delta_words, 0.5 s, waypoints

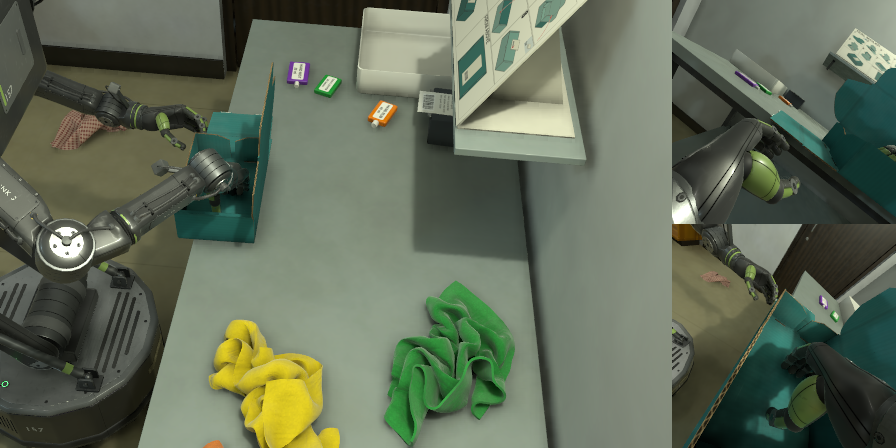R -184 1211 1160, 1 100 0, 14 0 99, 62, tips 15 10 124, 21 86 125, 3 86 125, -13 86 121, -27 88 109. L -282 1255 1407, 62 18 -76, -78 19 -59, 42, tips 15 -18 124, 21 -75 126, 4 -75 125, -12 -76 122, -27 -78 109. Base. Camera 2028, 3 74 68, 100 -4 0

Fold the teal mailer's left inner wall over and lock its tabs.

R left 3 down 12 near 4 tipnear 1 ccw 1 tipleft 1 open 1t500499500i500500500m500499501l499499500 L right 34 up 9 near 5 tipaway 2 tipright 3 open 1t500500500i500500499m500500500r500500500l500499500 B500500500
